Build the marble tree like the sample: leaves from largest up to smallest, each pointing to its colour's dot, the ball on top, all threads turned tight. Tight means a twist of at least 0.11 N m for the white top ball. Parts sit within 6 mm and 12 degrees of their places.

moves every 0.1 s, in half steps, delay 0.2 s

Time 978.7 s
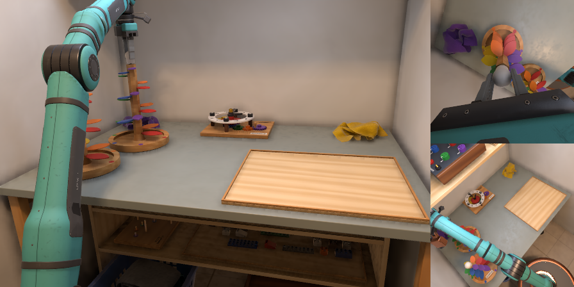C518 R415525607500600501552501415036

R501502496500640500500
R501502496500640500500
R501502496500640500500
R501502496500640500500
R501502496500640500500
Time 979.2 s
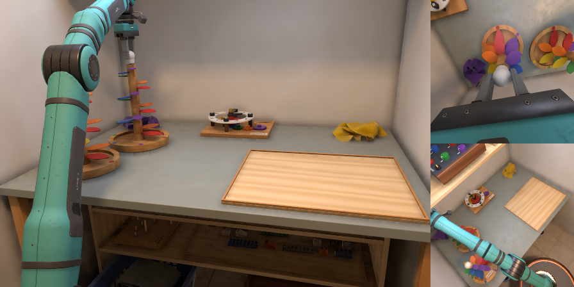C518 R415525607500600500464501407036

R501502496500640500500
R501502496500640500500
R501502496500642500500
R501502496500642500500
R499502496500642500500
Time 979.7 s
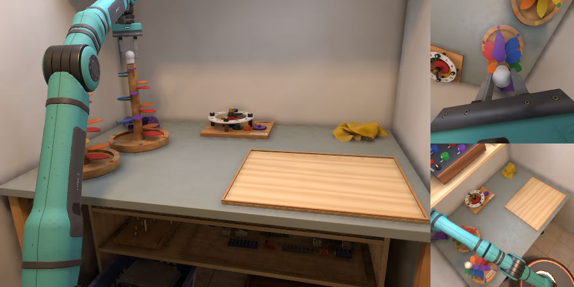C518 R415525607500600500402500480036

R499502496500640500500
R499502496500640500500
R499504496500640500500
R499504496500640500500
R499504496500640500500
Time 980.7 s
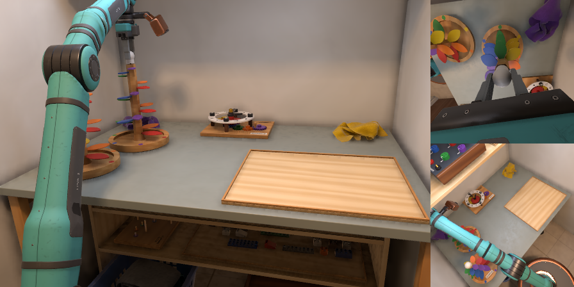C518 R415525607500600500524500597036

hold
hold
hold
R500502498500500500510
R500502498500500500509
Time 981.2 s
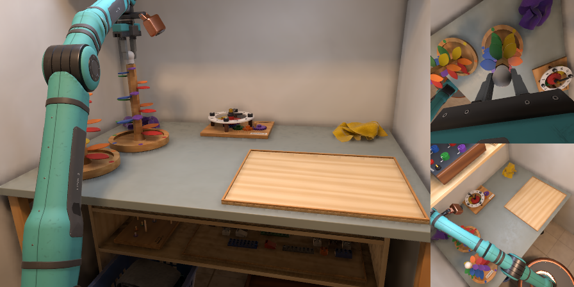C518 R415525607500600500547500588036

hold
hold
R501496496500480500500
R501494496500438500500
R501494496500396500500
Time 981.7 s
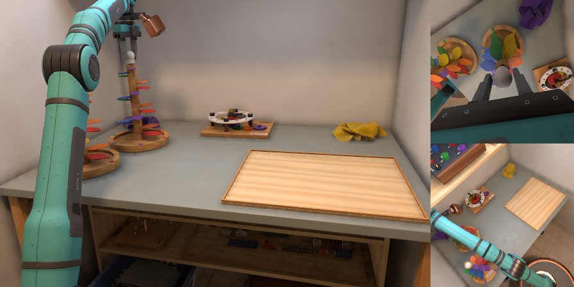C518 R415526607500600500547500588045

R500494498500372500500
R500496498500364500500
R500496498500362500500
R501496496500360500500
R501496496502360500500
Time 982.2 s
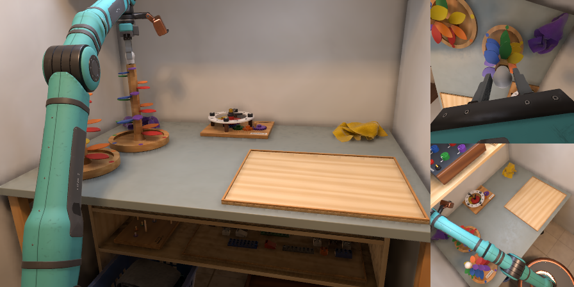C518 R415525607500600499473501596045

R501498496502362502500
R500498498500362502500
R500498498500362500500
R500498498500362500500
R501496496502362500500
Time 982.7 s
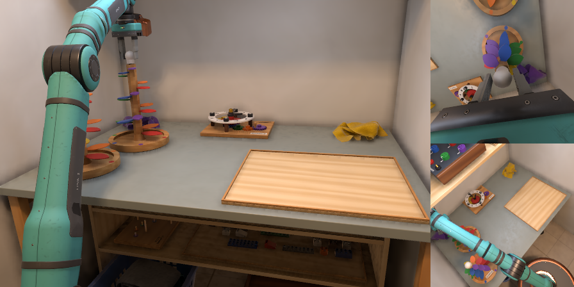C518 R415525607500600499404500529045

R503496497500362502500
R502498498500362502500
R502498498500362500500
R500498498500360500500
R501496496500360500500
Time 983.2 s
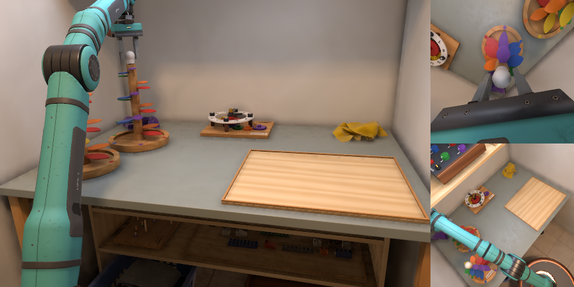C518 R415525607500600500424500435045

R500496498500362500500
R500498498500362502500
R500498498500374500500
R501498496498390500500
R501498496498422500500
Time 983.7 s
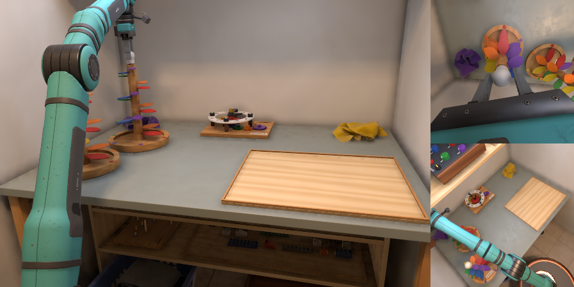C518 R415525607500600501514501401045

R501496496498454500485
R500498498500478500500
hold
hold
hold
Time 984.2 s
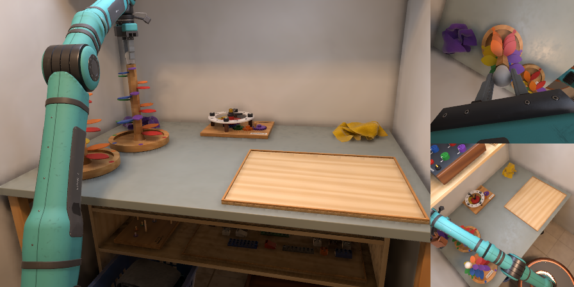C518 R415525607500600500556500417036

R501498496500530500500
R501500496500572500500
R501502496500612500500
R501502496500632500500
R501502496500638500500
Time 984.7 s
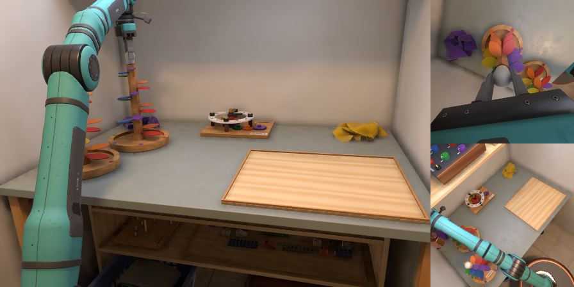C518 R415525607500600500537500407036

R501502496500640500500
R501502496500640500500
R501502496500640500500
R501502496500640500500
R501502496500642500500
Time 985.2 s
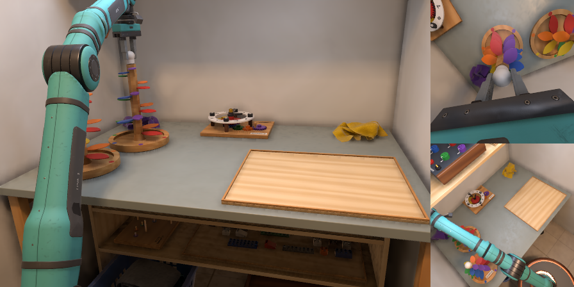C518 R415525607500600500443500418036

R501502496500642500500
R501502496500640500500
R499502496500640500500
R499502496500640500500
R499502496500640500500
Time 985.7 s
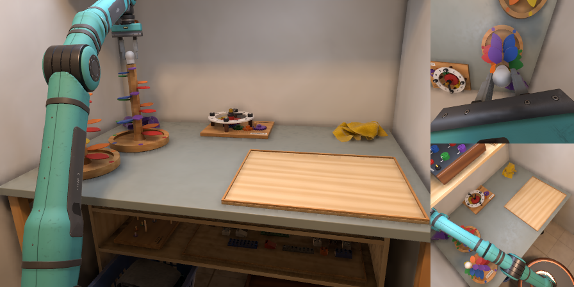C518 R415525607500600500400500504036

R499502496500640500500
R499504496498640500500
R499504496498642500500
R499504496498642500500
R499502496500640500500
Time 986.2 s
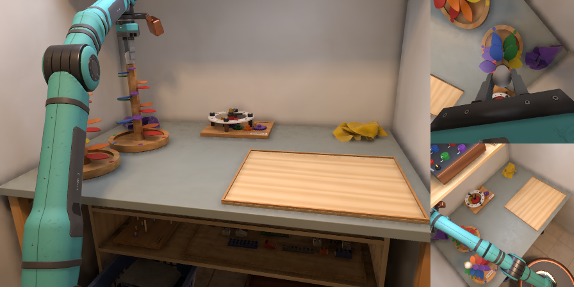C518 R415525607500600500450500587036

R499502496500640500500
R499502496500612500500
R501502496498570502500
hold
hold
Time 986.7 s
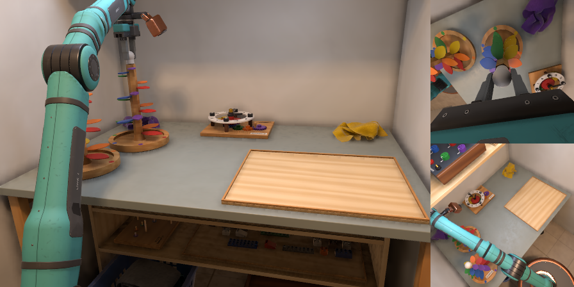C518 R415525607500600500541500591036

R498502498
R498502498500500500500
hold
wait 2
R498502498500500500510
R498502498500500500509
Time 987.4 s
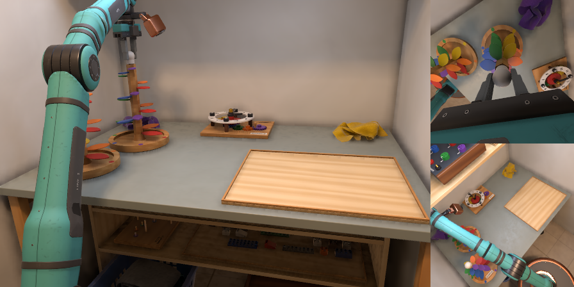C518 R415525607500600500547500588036

hold
hold
R501496496500490500500
R501494496500452500500
R501492496500408500500
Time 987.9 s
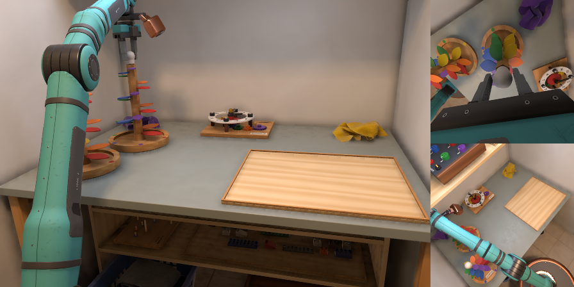C518 R415526607500600500547500588045

R500494498500376500500
R500496498500364500500
R500498498500362500500
R501498496500362500500
R501496496500362500500
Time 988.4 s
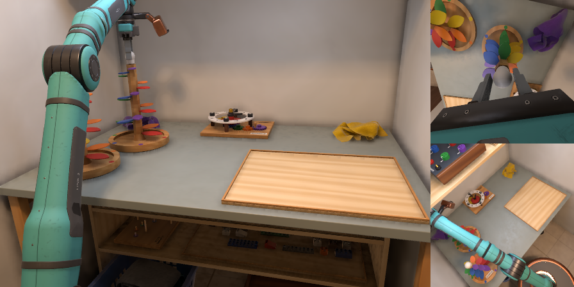C518 R415526607500600500479500598045

R501496496500362500500
R500496498502360500500
R500498498502360500500
R500498498500362502500
R503498497500362500500
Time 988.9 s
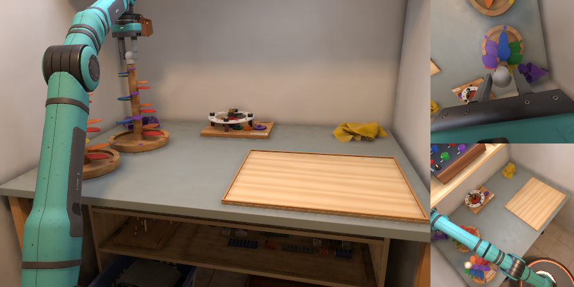C518 R415525607501600500406501535045

R502498498500362500500
R503498497500362500500
R501496496500362502500
R500498498500362502500
R500496498500362502500
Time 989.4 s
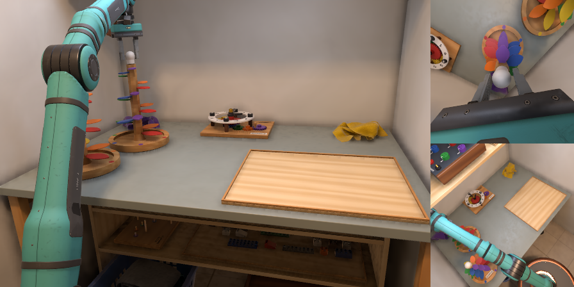C518 R415526607501600500420501440045

R500496498500362500500
R501496496500362500500
R500498498500368500500
R500498498500384500500
R500498498500410500500
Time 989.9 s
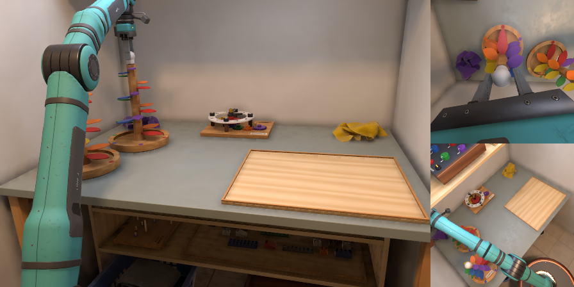C518 R415525607500600501508501400045

R501498496498444500500
R501496496498472500485
hold
R500498498500498500500
hold
